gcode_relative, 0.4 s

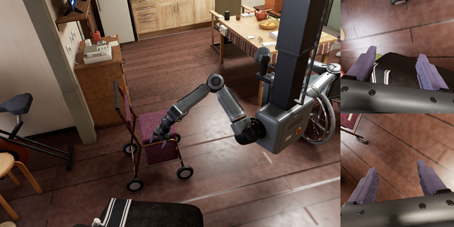R 430 -428 690, 36 46 -81, 35 -87 -33, 70. L 447 603 684, 31 33 -89, -67 -59 -45, 73. Base. Camera -632 1115 1784, 69 -41 -59, -57 -81 -11

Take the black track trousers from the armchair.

T1 G91 G1 X21.2 Y28.6 Z-29.0 A10.1 B-0.5 C-8.0 S69.9
T2 G91 G1 X-21.7 Y50.6 Z-25.3 A-1.4 B-6.3 C14.5 S72.9
